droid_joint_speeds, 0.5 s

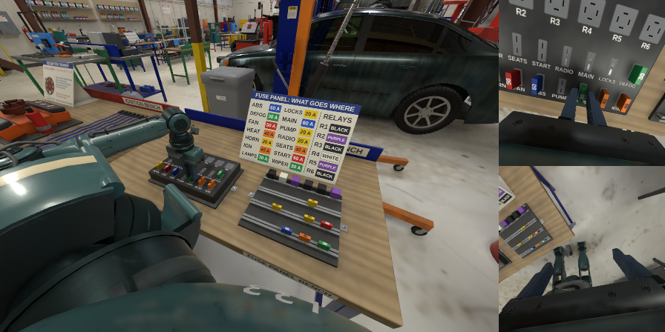R joints 153 35 -120 86 -42 105 -136, 393 -200 440, 0 0 -100, 0 -100 0, 110. L joints 120 110 -120 116 80 -93 26, 274 507 74, 0 1 -100, 31 -95 -1, 18. Torso joints 349. Base. Head 43 40. Camera 91 58 486, 56 52 -64, 68 -73 0

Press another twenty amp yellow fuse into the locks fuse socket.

[0.00, 0.00, 0.00, 0.00, 0.00, 0.00, 0.00, 0.00, 0.06, -0.08, 0.09, 0.06, 0.10, -0.14, -0.25, 0.80, 0.000, 0.000, 0.000, 0.000, 0.00, 0.00]
